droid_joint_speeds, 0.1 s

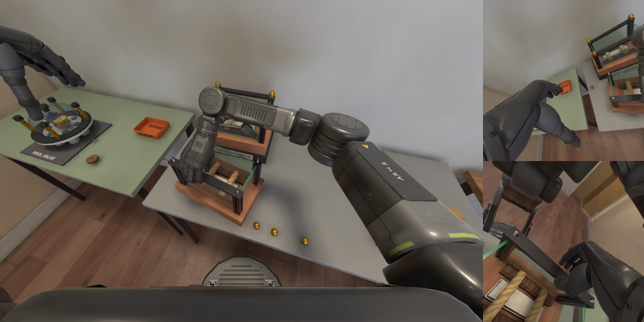R joints 80 1 -83 71 116 -85 -90, 363 122 208, 2 13 -99, -92 40 3, 28, tips 15 25 125, 21 68 126, 4 67 125, -12 62 122, -28 65 109. L joints 87 72 -38 116 85 -106 37, 372 359 472, 0 0 -100, -100 0 0, 96, tips 15 12 123, 21 -106 124, 4 -106 125, -13 -107 122, -28 -104 102. Torso joints 364. Base. Head 0 51. Camera 70 3 650, 62 0 -79, 0 -100 0

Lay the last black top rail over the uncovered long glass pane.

[0.09, 0.03, 0.08, 0.07, 0.05, -0.07, 0.09, 0.49, 0.000, -0.041, 0.000, 0.000, 0.050, 0.000, 0.000, 0.050, 0.000, 0.000, 0.070, 0.000, 0.000, 0.034, 0.000, 0.00, 0.00, 0.00, 0.00, 0.00, 0.00, 0.00, 0.00, 0.000, 0.000, 0.000, 0.000, 0.000, 0.000, 0.000, 0.000, 0.000, 0.000, 0.000, 0.000, 0.000, 0.000, 0.000, -0.001, 0.000, 0.000, 0.00, 0.00, 0.00]
